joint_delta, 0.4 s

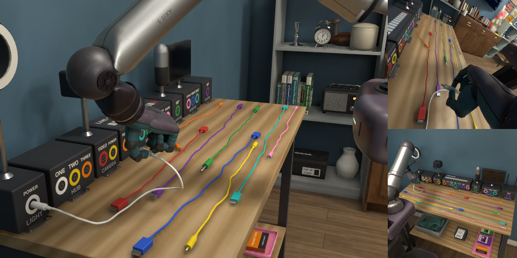R joints -9 64 38 78 124 -95 0, 510 145 899, 12 -17 -98, -44 -89 10, 0, tips 18 37 105, 19 56 107, 7 45 63, -10 42 56, -22 42 51. Torso joints 728. Base. Camera 184 776 1196, 33 -89 -32, -94 -35 0

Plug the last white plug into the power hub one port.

R411624463316365531319500t502518489i504482489m500499501r500500500l501499500 B500500500
